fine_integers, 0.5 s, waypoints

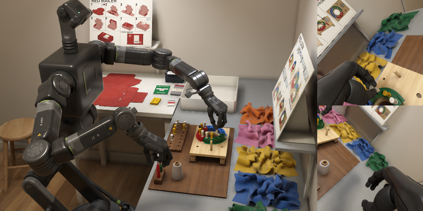R 457 -351 210, 0 0 -100, 98 18 0, 30, tips 15 24 124, 23 69 126, 6 69 125, -10 40 66, -21 39 59. L 629 52 146, 2 0 -100, -88 47 -2, 2, tips 15 -38 124, 24 -54 125, 6 -57 126, -10 -42 56, -22 -41 51. Base. Camera 766 -1459 1039, -23 86 -46, 97 23 -5
45655,-35102,20985,20067,24145,-16,2970,1482,2446,12418,2341,6890,12563,629,6943,12542,-981,3987,6601,-2108,3877,5933,62869,5152,14618,-16129,26741,-263,217,1536,-3797,12432,2359,-5360,12512,613,-5668,12559,-1029,-4190,5639,-2185,-4149,5126,0,0,0

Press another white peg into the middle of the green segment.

45636,-35102,20985,20069,24148,-17,2933,1496,2435,12420,2339,6894,12561,624,6875,12540,-986,3977,6598,-2159,3880,5937,62798,5126,14232,-16091,26679,-312,0,1536,-4782,12038,2259,-4960,12412,613,-4968,12259,-1027,-4269,5564,-2172,-4215,5047,-3,-9,-2
